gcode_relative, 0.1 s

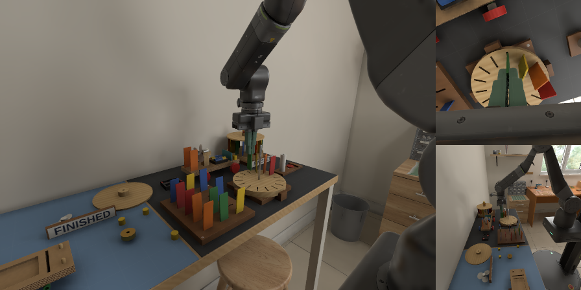R 551 -160 907, 0 0 -100, -29 -96 0, 2. Base. Camera 93 339 1117, 75 -60 -28, -63 -78 0

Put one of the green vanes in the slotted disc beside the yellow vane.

G91 G1 X-0.4 Y0.3 Z-2.7 A0.0 B0.0 C0.0 S0.0
